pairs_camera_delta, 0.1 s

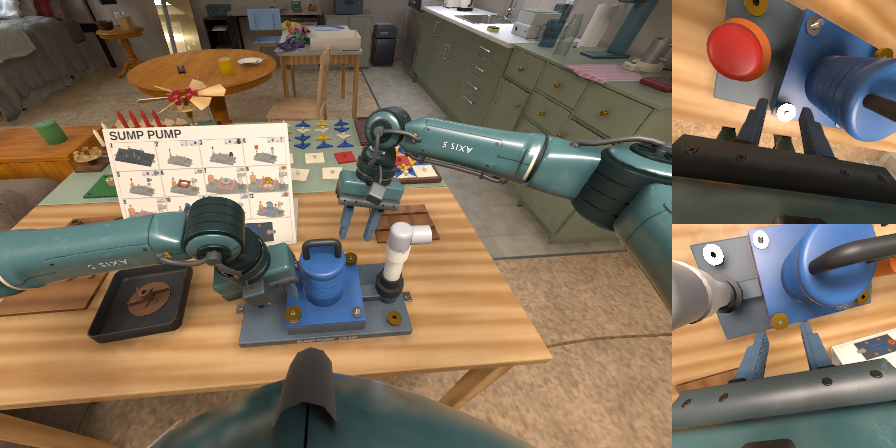R 39 18 547, -21 81 54, -97 -10 -23, 40. L -99 126 483, 19 57 80, 96 -28 -2, 40. Base. Camera 547, 0 -72 -70

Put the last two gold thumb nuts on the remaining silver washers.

R: position x=+6 y=-16 z=-32 rotation rx=+6.5 ry=-15.0 rz=-10.4 | L: position x=-10 y=-11 z=-2 rotation rx=-6.5 ry=-11.5 rz=-14.7 | base forward=+0 left=+0 turn_left=+0.0
